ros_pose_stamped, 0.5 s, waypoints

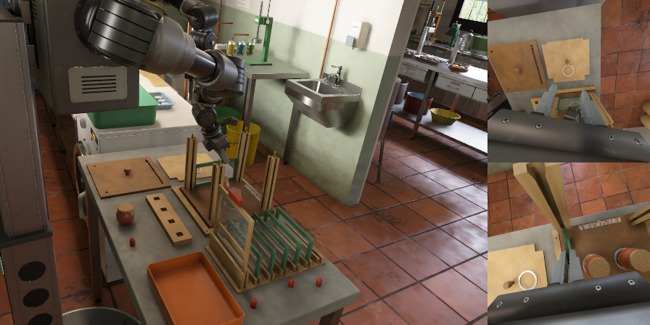R 556 72 125, 47 -6 -88, -8 -100 3, 5. L 530 253 305, 0 0 -100, 90 -43 0, 45. Base. Camera -183 -975 762, 56 70 -45, 81 -57 12
right_pose: {position: {x: 0.5564, y: 0.0717, z: 0.1248}, orientation: {x: 0.970, y: -0.034, z: 0.241, w: 0.022}}
right_gripper: {position: 0.0050}
left_pose: {position: {x: 0.5302, y: 0.2533, z: 0.3053}, orientation: {x: -0.845, y: -0.535, z: 0.000, w: 0.001}}
left_gripper: {position: 0.0450}
base: {forward: 0.0000, left: 0.0000, turn_left: 0.000}

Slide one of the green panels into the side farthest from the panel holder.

right_pose: {position: {x: 0.5566, y: 0.0723, z: 0.1200}, orientation: {x: 0.969, y: -0.034, z: 0.243, w: 0.020}}
right_gripper: {position: 0.0000}
left_pose: {position: {x: 0.5298, y: 0.2533, z: 0.3057}, orientation: {x: -0.845, y: -0.535, z: 0.000, w: 0.001}}
base: {forward: -0.0001, left: 0.0000, turn_left: 0.000}
